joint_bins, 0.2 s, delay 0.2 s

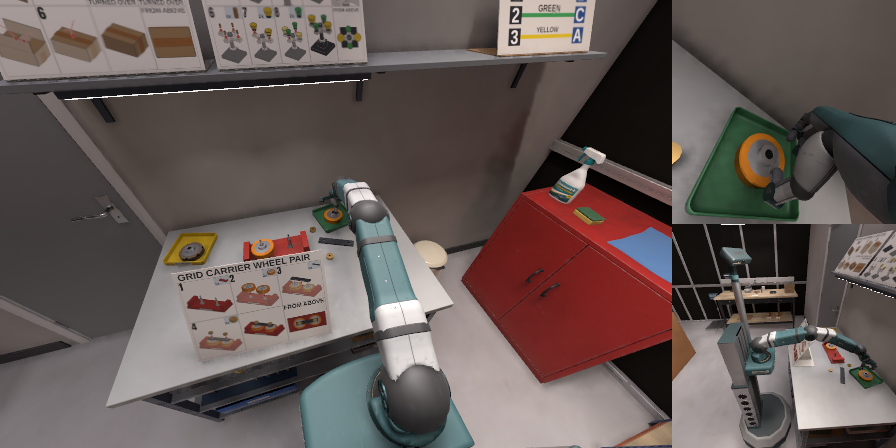R joints 7 67 50 26 0, 833 -76 86, 1 0 -100, 99 -12 1, 30, tips 16 16 107, 16 78 108, 6 43 74. Torso joints 686. Base. Camera 20 150 792, 69 -20 -69, -28 -96 0

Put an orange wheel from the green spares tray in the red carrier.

128 129 126 129 128 80 128 128 128 128 128 128 128 128 128 128 128 128 128
